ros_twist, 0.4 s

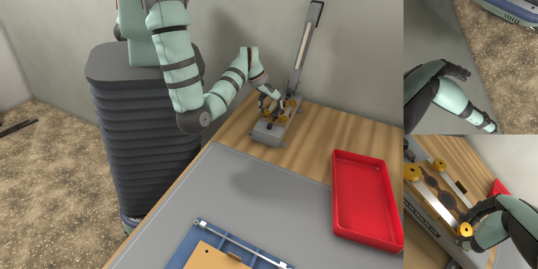R 377 -190 839, -1 2 -100, 83 -55 -1, 28, tips 13 19 104, 20 60 105, 6 60 105. L -103 383 500, -68 30 -67, -70 0 71, 81, tips 13 10 103, 18 -89 104, 3 -89 105. Base. Camera -2 -906 1366, 15 75 -64, 98 -17 3

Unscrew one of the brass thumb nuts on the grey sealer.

right_twist: {linear: {x: -0.001, y: -0.001, z: -0.002}, angular: {x: 0.01, y: -0.01, z: -0.14}}
right_gripper: {position: 0.028}
right_thumb: {thumb_x: 0.000, thumb_y: 0.000, thumb_z: 0.000}
right_index: {index_x: 0.000, index_y: 0.000, index_z: 0.000}
right_middle: {middle_x: 0.000, middle_y: 0.000, middle_z: 0.000}
left_twist: {linear: {x: 0.000, y: 0.000, z: 0.000}, angular: {x: 0.00, y: 0.00, z: 0.00}}
left_gripper: {position: 0.081}
left_thumb: {thumb_x: 0.000, thumb_y: 0.000, thumb_z: 0.000}
left_index: {index_x: 0.000, index_y: 0.000, index_z: 0.000}
left_middle: {middle_x: 0.000, middle_y: 0.000, middle_z: 0.000}
cmd_vel: {linear: {x: 0.000, y: 0.000}, angular: {z: 0.000}}
